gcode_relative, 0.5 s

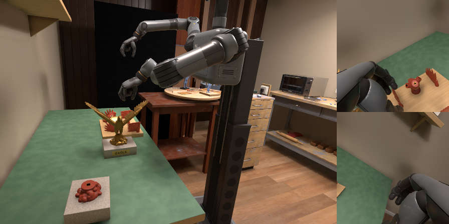R 469 -539 454, 0 0 -100, 100 0 0, 43, tips 17 17 123, 26 77 125, 6 76 124, -13 40 67. L 480 -151 224, 4 -23 -97, -99 -14 -1, 33, tips 17 -22 124, 26 -72 125, 6 -72 125, -13 -40 67. Base. Camera 513 943 476, -23 -93 -29, -97 22 7

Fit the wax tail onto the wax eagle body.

T1 G91 G1 X0.0 Y0.0 Z0.0 A0.0 B0.0 C0.0 S43.3
T2 G91 G1 X-8.0 Y-76.7 Z-79.8 A-3.8 B-0.4 C2.1 S33.7
